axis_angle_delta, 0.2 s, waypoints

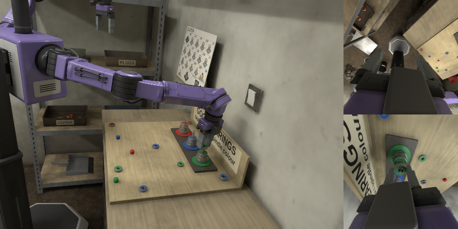R 401 -709 973, 4 15 -99, -96 27 0, 33. L 492 50 1317, 0 0 -100, 0 -100 0, 94. Base. Camera -412 -1122 1481, 74 54 -40, 62 -78 11

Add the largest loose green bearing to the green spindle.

right position: 0.0 0.0 -1.8; rotation: 0.02 0.01 -1.00 1.0; gripper: 2.3
left position: 0.0 0.0 0.0
base: 0.0 0.0 0.0
